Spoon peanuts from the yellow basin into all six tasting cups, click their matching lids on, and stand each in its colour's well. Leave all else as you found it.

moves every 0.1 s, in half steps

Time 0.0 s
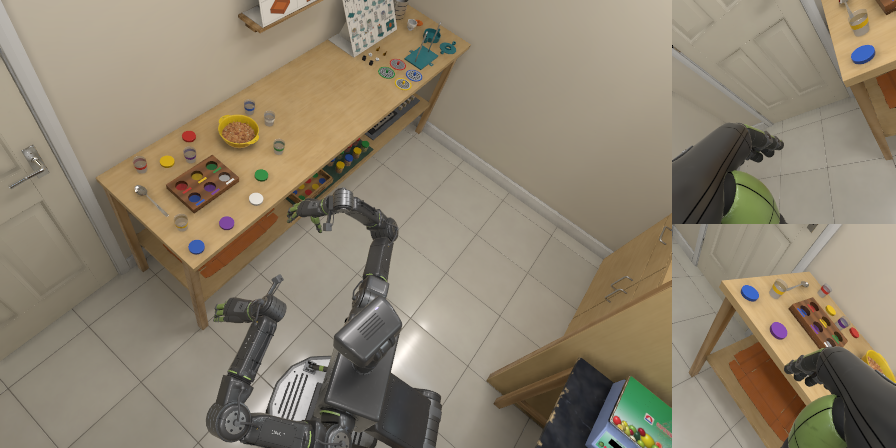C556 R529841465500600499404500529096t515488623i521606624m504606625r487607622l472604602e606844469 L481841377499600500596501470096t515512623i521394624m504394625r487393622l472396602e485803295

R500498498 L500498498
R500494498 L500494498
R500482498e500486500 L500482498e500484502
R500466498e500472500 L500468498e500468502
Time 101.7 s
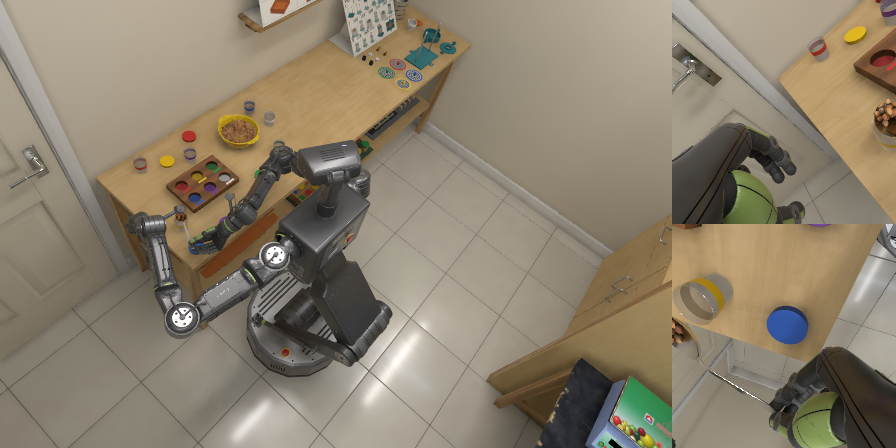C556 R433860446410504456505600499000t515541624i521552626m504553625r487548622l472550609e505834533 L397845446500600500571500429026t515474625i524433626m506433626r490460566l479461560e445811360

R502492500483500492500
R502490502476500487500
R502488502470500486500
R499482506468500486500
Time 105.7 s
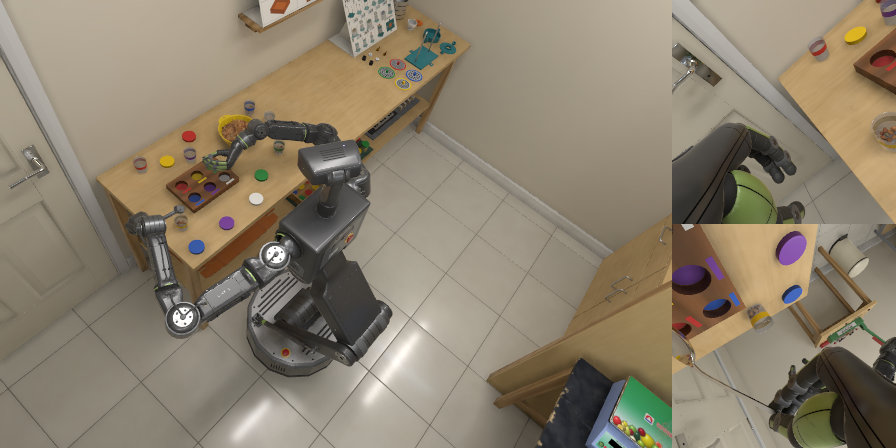C556 R436833522401507486515554417000t514540625i521551625m505552625r487549622l472550609e547833570 L397845446500600500571500429026t515474625i524433626m506433626r490460566l479461560e445811360

R529508605510520501500e558494520
R529508605512520502500
R531508605512522502500
R531508605512522502500
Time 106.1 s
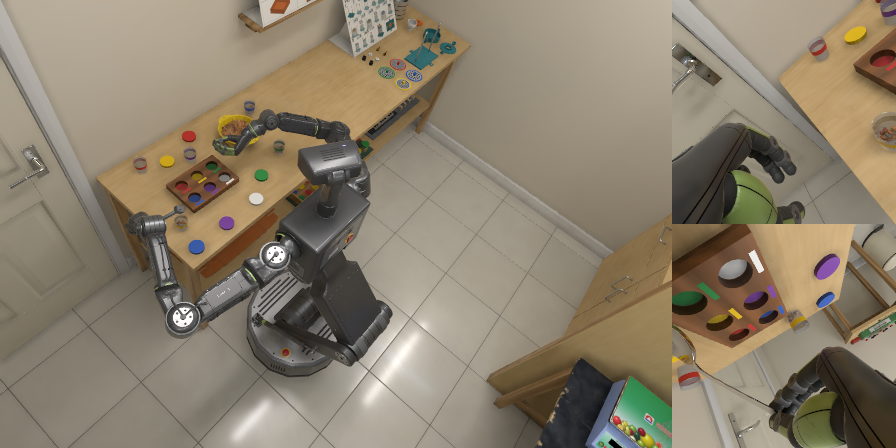C556 R442835545400506502502561421000t514540625i521551625m505552625r487549622l472550609e560833574 L397845446500600500571500429026t515474625i524433626m506433626r490460566l479461560e445811359

R531508605512520502500
R529506601512520502500e544492506
R525506588510518501500e536490505
R519506569508514501500
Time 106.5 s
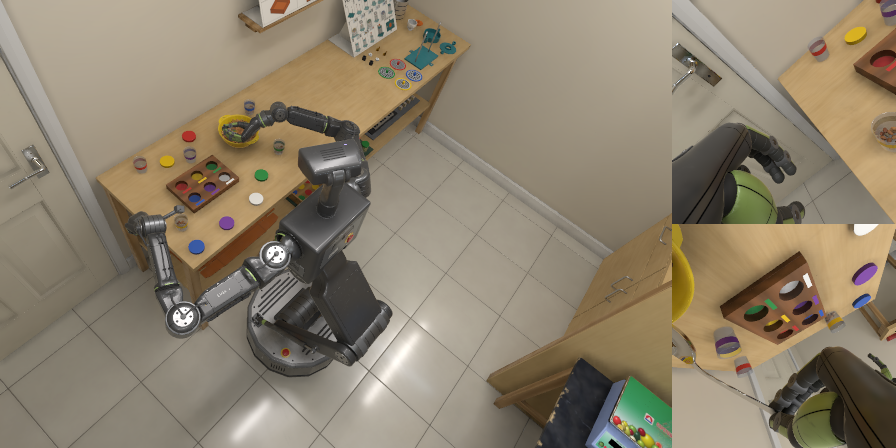C556 R447837565401505516491567426000t514540625i521551625m505552625r487549622l472550609e569831575 L397845446500600500571500429026t515474625i524433626m506433626r490460566l479461560e445811359

R513504538504508501500
hold
hold
Rt503528487
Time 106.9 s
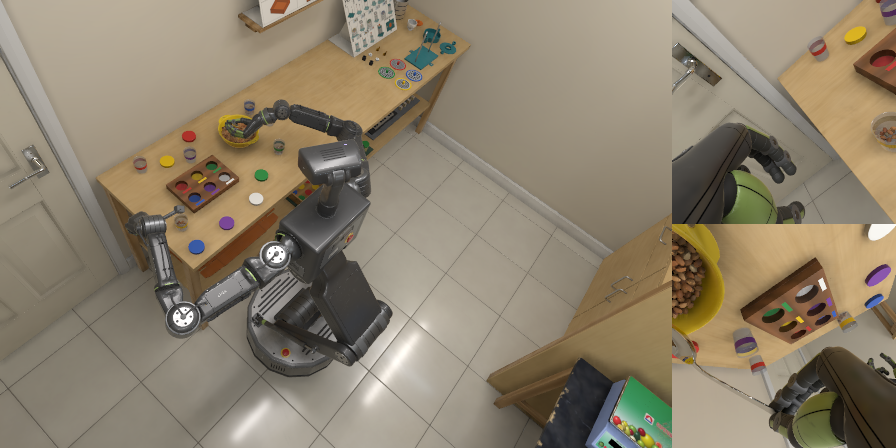C556 R449838573402504521488569428000t514540625i521551625m505552625r487549622l472550609e571831575 L397845446500600500571500429026t515474625i524433626m506433626r490460566l479461560e445811359

hold
hold
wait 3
R502526498496500503500
R502552498491498505500
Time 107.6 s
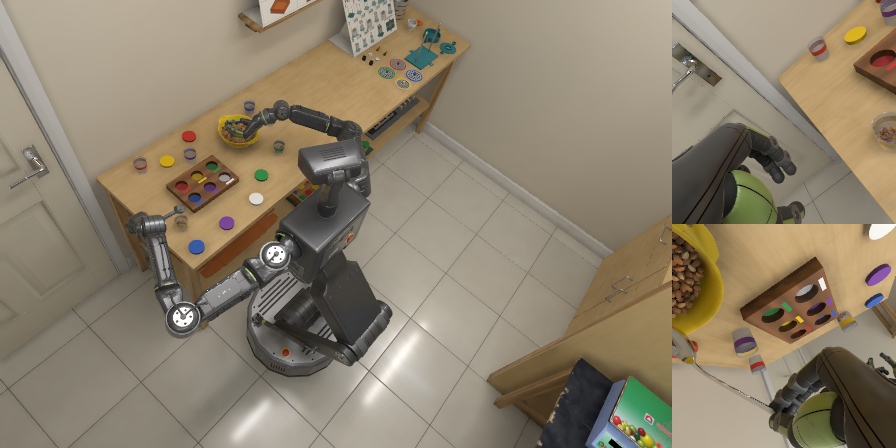C556 R449838572402504521487568428000t514540625i521551625m505552625r487549622l472550609e571833575 L397845446500600500571500429026t515474625i524433626m506433626r490460566l479461560e445811359

R504562499492498503500
R504556503
R503552504502500500500
R505546505506500499500
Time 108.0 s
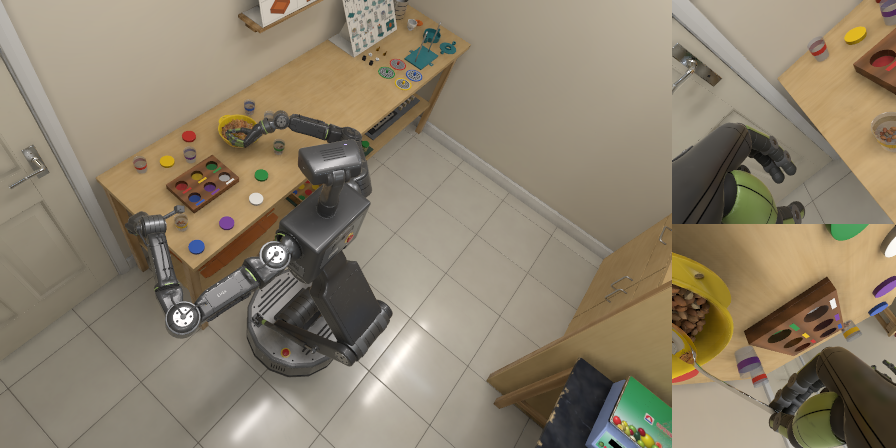C556 R449853573402503520487565425000t514540625i521551625m505552625r487549622l472550609e573840573 L397845446500600500571500429026t515474625i524433626m506433626r490460566l479461560e445811359

R506538513515500496500
R507530521523500495500e502494502
R507528523525500493500e501490504
R507528521527500493500e502492502
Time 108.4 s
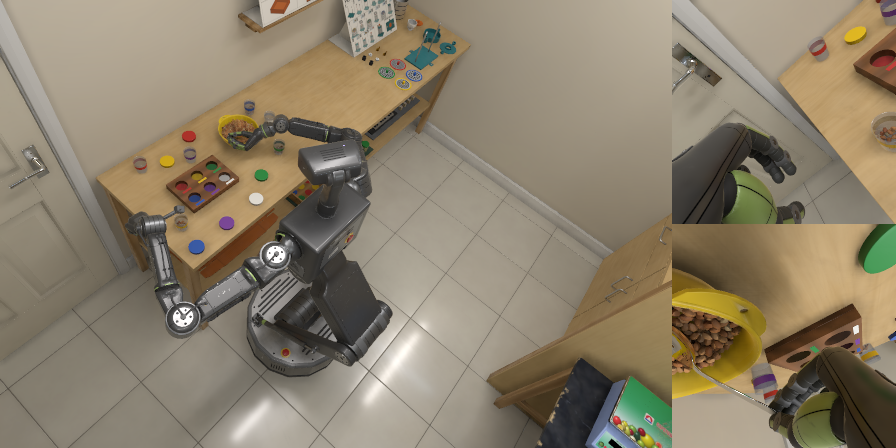C556 R450861576402503520489576436000t514540625i521551625m505553625r487549622l472550609e573840573 L397845446500600500571500429026t515474625i524433626m506433626r490460566l479461560e445811359

R506528517527502493500
R504526513527502493500
R505520509529500494500
R505512507531500494500t504528487m500497498r501495498
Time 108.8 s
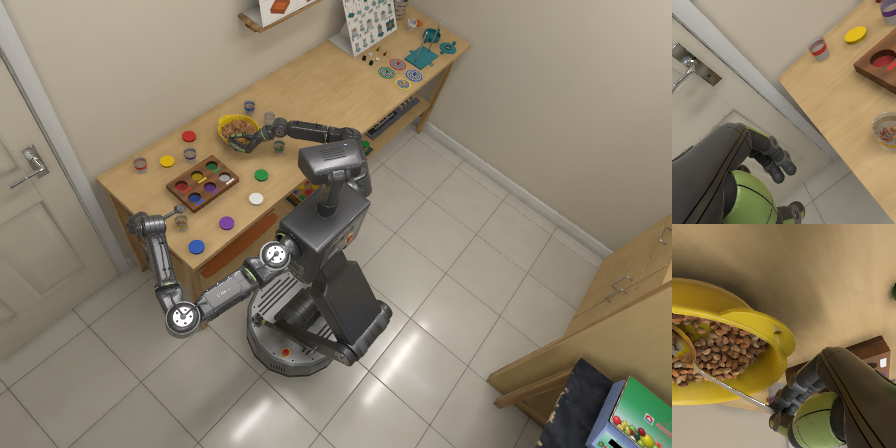C556 R450866579402504521493587451000t514540625i521551625m505553625r487549622l472550609e573839573 L397845446500600500571500429026t515474625i524433626m506433626r490460566l479461560e445811360

R502506500533502494500
R499504492534504499500
R498498488531508510500
R498492488523510521500i497476487r500499500
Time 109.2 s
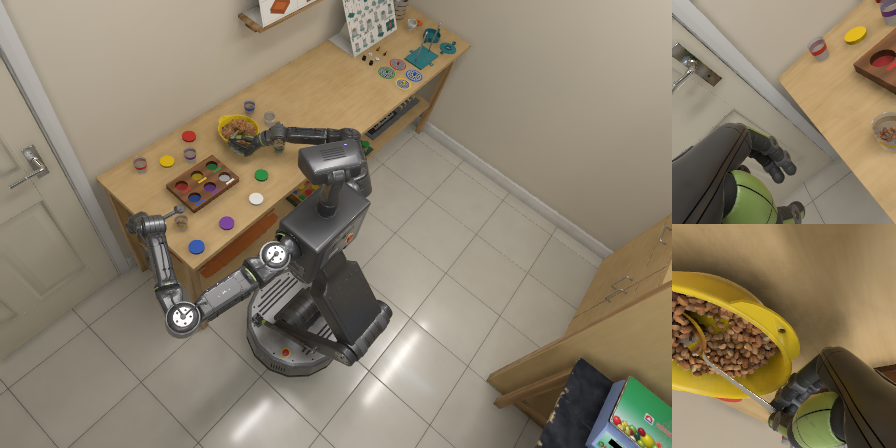C556 R450868578403498524492597476000t515540625i521552626m505552625r488546621l472550609e573840573 L397845446500600500571500429026t515474625i524433626m506433626r490460566l479461560e445811359

R497486490517510522500
R499482492512508518500
R501474494499502508500
R504464501484496496500
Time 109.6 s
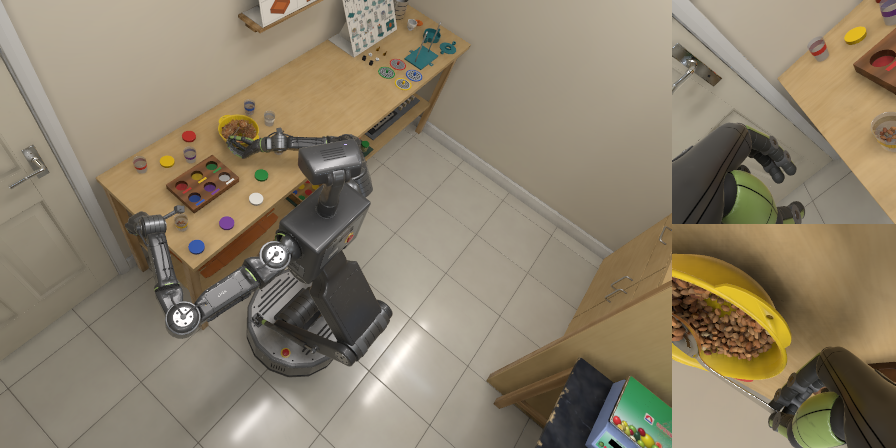C556 R449865576405484528479596484000t515540625i522551626m504552625r487547622l472550609e574845570 L397845446500600500571500429026t515474625i524433626m506433626r490460566l479461560e445811359

R505458505477492489500
R507456505473490488500
R507456507473490488500
R503458506476490487500
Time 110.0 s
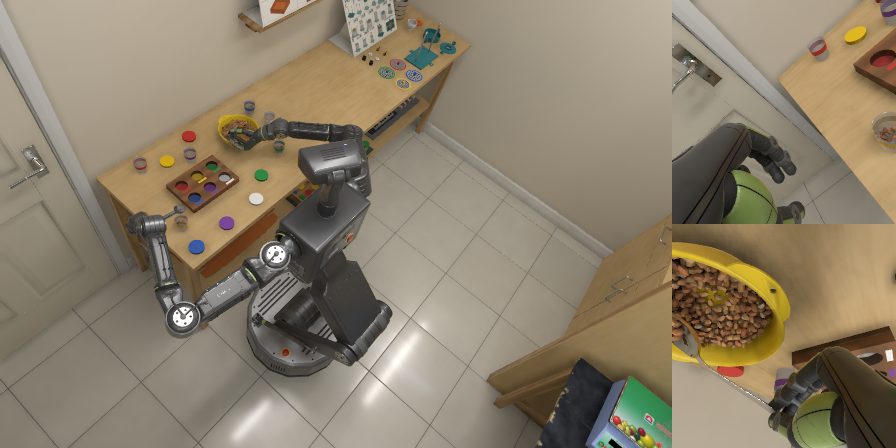C556 R450857577403496525487593466000t515540625i522551626m504552625r487547622l472550609e574834574 L397845446500600500571500429026t515474625i524433626m506433626r490460566l479461560e445811359

R502468502484488482500
R501482494495486475500
R499494490504484470500
R500500488510484471500
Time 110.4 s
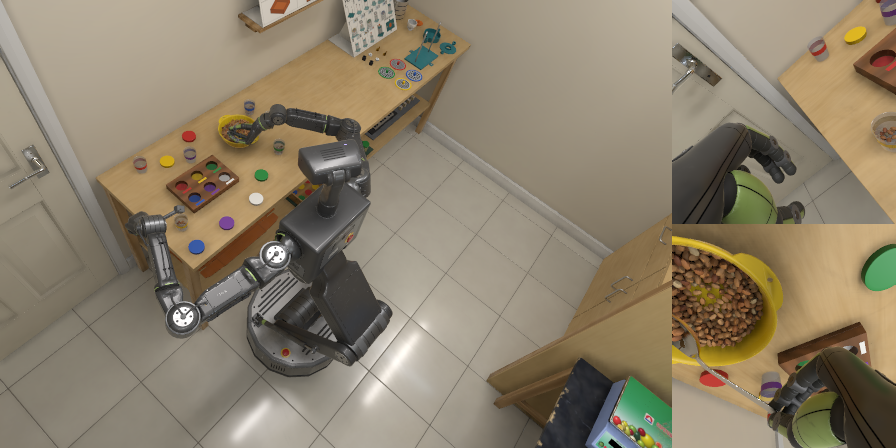C556 R450852576402516514509591459000t515540625i522551626m504552625r487547622l472550609e568828576 L397845446500600500571500429026t515474625i524433626m506433626r490460566l479461560e445811359

R502510488520494486500
R502520486530504504500
R502524486533508512500
R499522490532508516500
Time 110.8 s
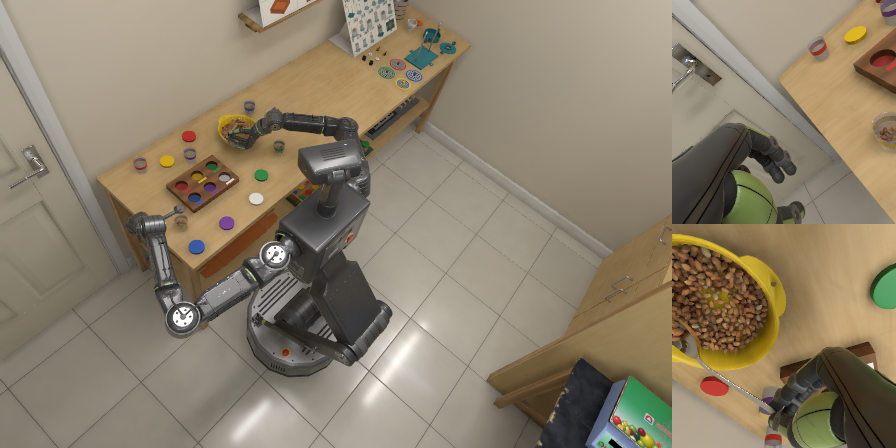C556 R450856573403515517511597477000t515540625i522551626m504552625r487548622l472550609e567828575 L397845446500600500571500429026t515474625i524433626m506433626r490460566l479461560e445811359

R499520494528508514500
R499516494521506511500m500498499r501497498
R499506496511502508500
hold
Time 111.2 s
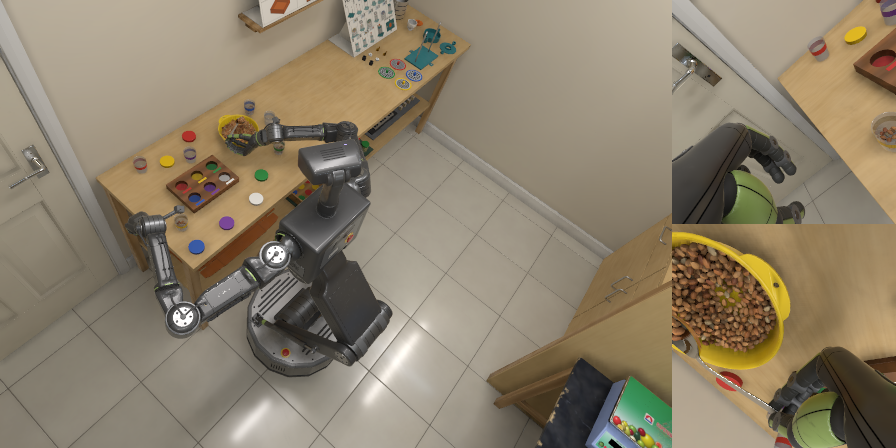C556 R449860572403504522502600491000t515540625i522551626m504552625r487547621l472550609e568833575 L397845446500600500571500429026t515474625i524433626m506433626r490460566l479461560e445811359

R502498500502500500500
R504498501
hold
hold
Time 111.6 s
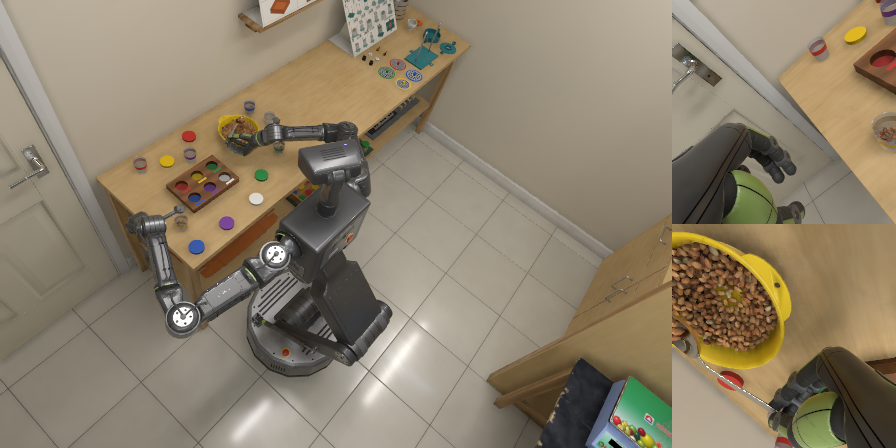C556 R449860572403504522502600492000t515540625i522551626m504552625r487547621l472550609e568833575 L397845446500600500571500429026t515474625i524433626m506433626r490460566l479461560e445811359

hold
R502498502
hold
hold
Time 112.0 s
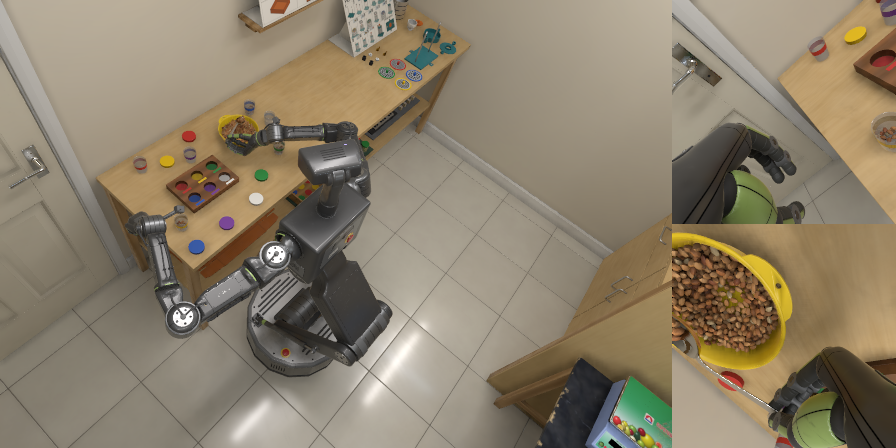C556 R449860573403504522502600492000t515540625i522551626m504552625r487547621l472550609e568833575 L397845446500600500571500429026t515474625i524433626m506433626r490460566l479461560e445811359

hold
R484496482
R465496463
R445498444
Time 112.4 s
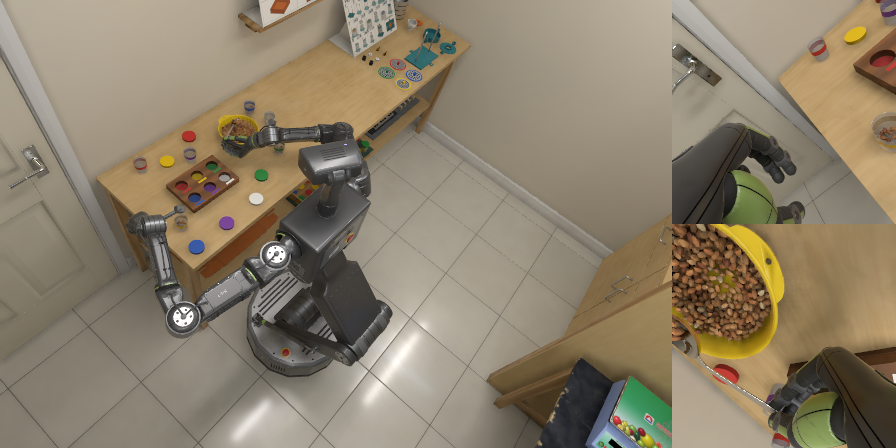C556 R445860569403504522502600492000t515540625i522551626m504552625r487547621l472550609e563833574 L397845446500600500571500429026t515474625i524433626m506433626r490460566l479461560e445811359

R436498435502502500500
R431496430
R431496430
R433498431
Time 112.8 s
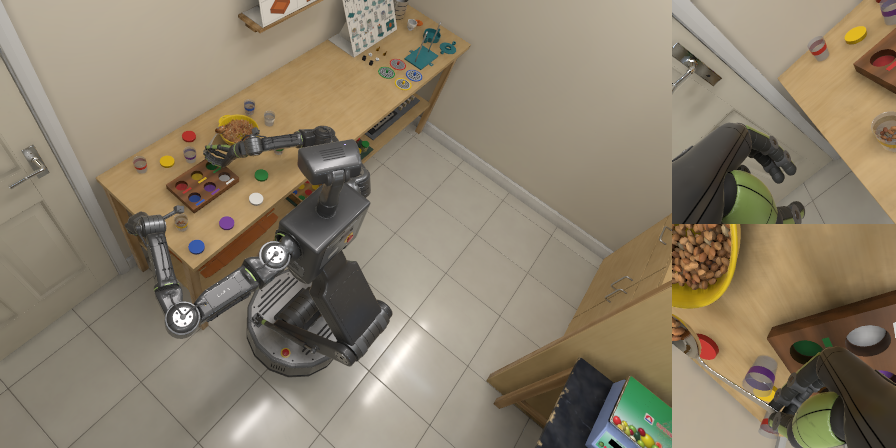C556 R428859552403504523502600493000t515540625i522551626m504552625r487547621l472550609e545836568 L397845446500600500571500429026t515474625i524433626m506433626r490460566l479461560e445811359

R433498431502500500500
R433498431
R433496431
R433496431
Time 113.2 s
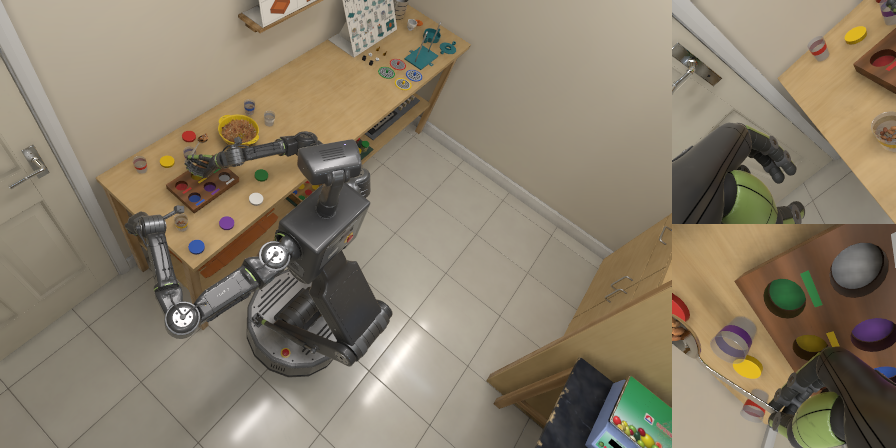C556 R412859537403503523502600494000t515540625i522551626m504552625r487547621l472550609e527837558 L397845446500600500571500429026t515474625i524433626m506433626r490460566l479461560e445811359

R434498433
R445498442502500500500t502528487m500499500r501497498
R459496456
R479496477
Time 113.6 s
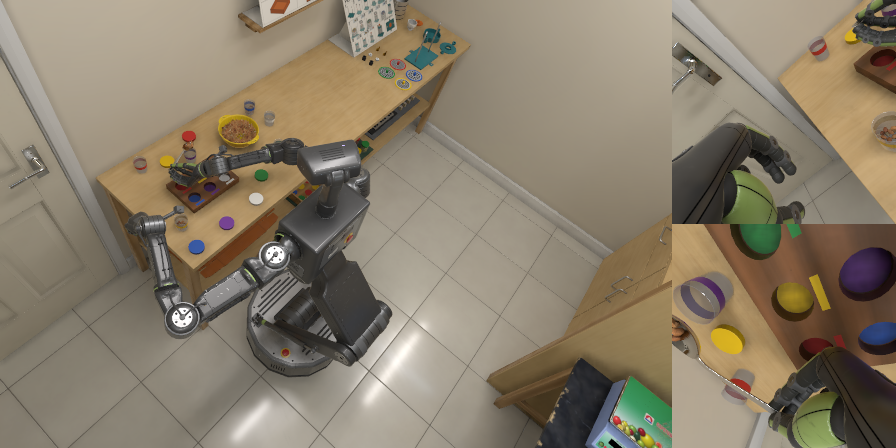C556 R401859526403503523502600494000t515540625i522551626m504552625r488547621l472550609e514835546 L397845446500600500571500429026t515474625i524433626m506433626r490460566l479461560e445811360

hold
hold
hold
R504494499492498503500
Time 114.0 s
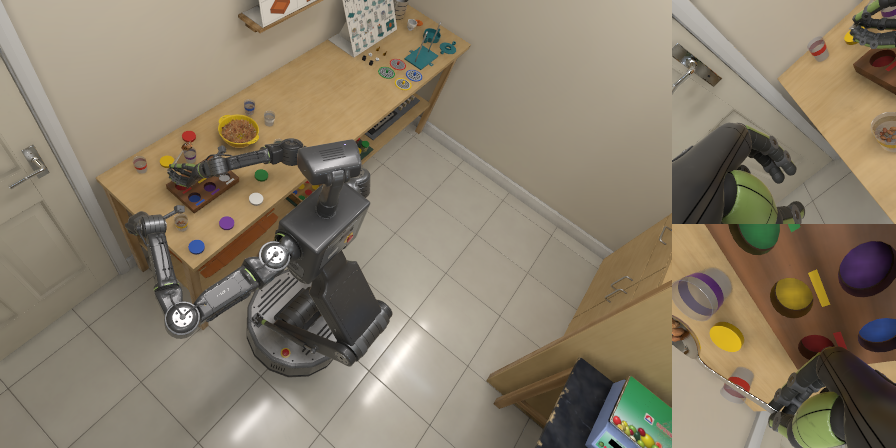C556 R401859526403503523502600494000t515540625i522551626m504552625r488547621l472550609e513835545 L397845446500600500571500429026t515474625i524433626m506433626r490460566l479461560e445811360

R504492499481498506500
R506492503473498507500
R507490507467498508500
R507484511467500508500
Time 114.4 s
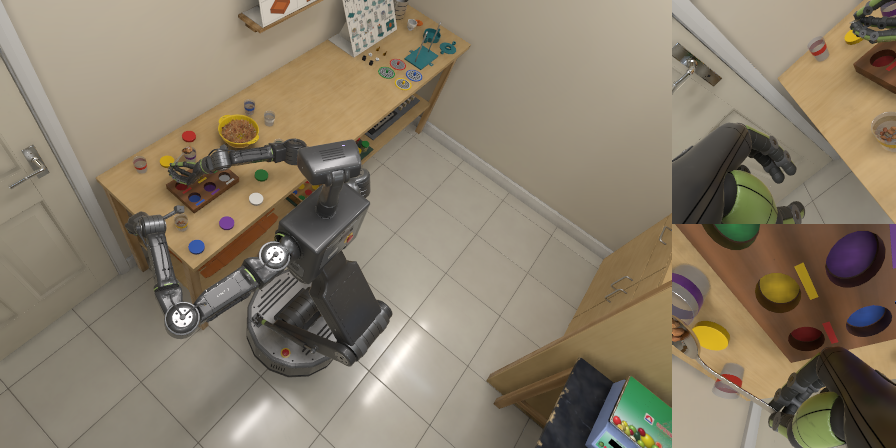C556 R401858526402503521497596472000t515540625i522551626m504552625r488547621l472550609e517837548 L397845446500600500571500429026t515474625i524433626m506433626r490460566l479461560e445811360

R506476515467500508500
R508472517467498508500
R509472521469498508500
R509470523469500508500
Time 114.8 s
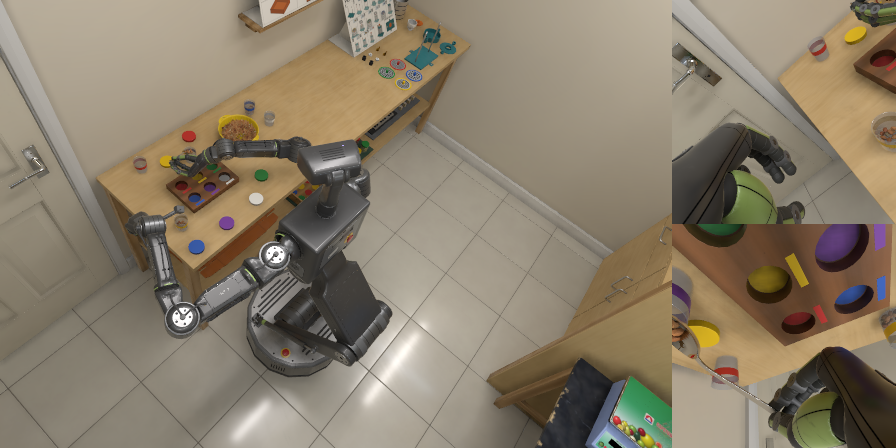C556 R403852530402503520492586450000t515540625i522551626m504552625r488547621l472550609e521839552 L397845446500600500571500429026t515474625i524433626m506433626r490460566l479461560e445811359

R509470525469500508500i497476487m500498499r501498499
R509472525471500508500
R507474525473500508500
R509474525471500506500
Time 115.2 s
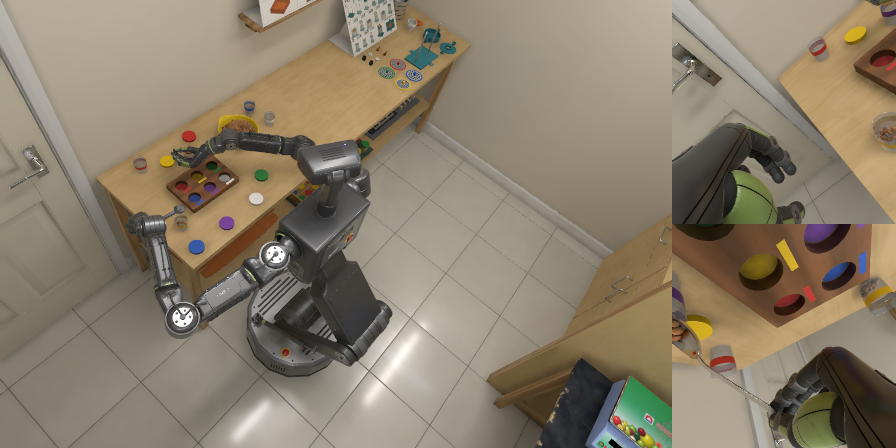C556 R403847535402502520488574434000t515540625i521551626m504552625r488548621l472550609e525840554 L397845446500600500571500429026t515474625i524433626m506433626r490460566l479461560e445811359

R510476528471500506500
R510476530469500508500
R510478534468498510500
R511478536466498510500
